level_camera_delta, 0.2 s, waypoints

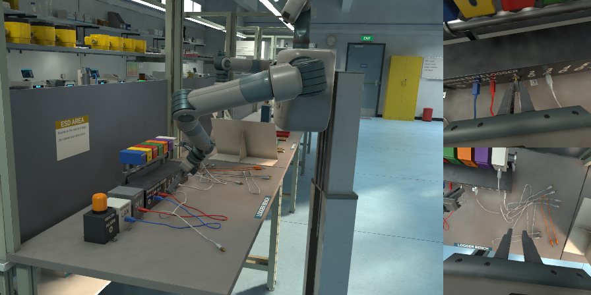R 5 257 2029, 0 100 0, 27 0 96, 27. L -204 555 1707, -55 82 15, 27 0 96, 13. Base. Camera 1405, 1 21 98, 100 -4 0

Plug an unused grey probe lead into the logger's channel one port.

R500500500 L489500503500500500487 B500500500
